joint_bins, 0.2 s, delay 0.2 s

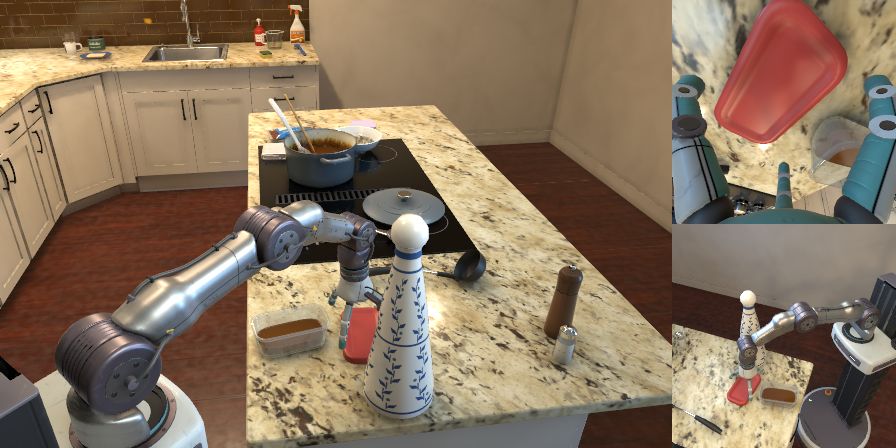R joints 5 71 48 59 -141, 572 -42 46, 4 0 -100, -72 69 -3, 119, tips 0 -80 116, 70 40 116, -69 40 116. Torso joints 752. Camera -187 -567 805, 69 53 -49, 60 -80 0

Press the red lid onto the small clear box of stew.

128 129 125 129 128 255 128 128 128 128 128 128 128 128 128 128
